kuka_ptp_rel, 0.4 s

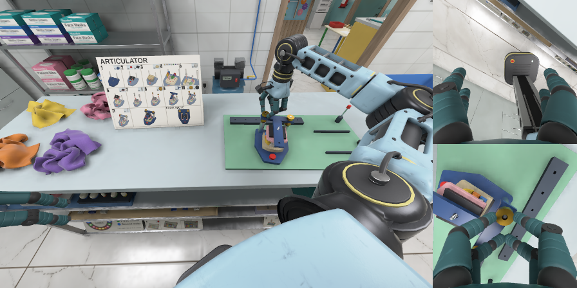R joints 76 88 -67 97 -89 99 -160, 411 -491 132, 0 0 -100, 98 -19 0, 21, tips 19 -18 130, 19 19 131, -19 5 126, -19 -7 127. L joints 125 65 -101 128 -65 98 -27, 350 216 214, 0 0 -100, 0 -100 0, 112, tips 19 66 131, 19 -66 131, -19 -66 131, -19 66 131. Torso joints 676. Base. Head -33 50. Camera 118 -44 512, 54 -35 -76, -55 -84 0

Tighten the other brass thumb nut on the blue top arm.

R: PTP_REL {A1 -1.91, A2 2.15, A3 1.43, A4 4.11, A5 0.92, A6 -0.60, A7 49.02}
R: GRIP(6.0)
L: PTP_REL {A1 -0.05, A2 -0.08, A3 -0.03, A4 -0.12, A5 -0.03, A6 -0.02, A7 -0.05}
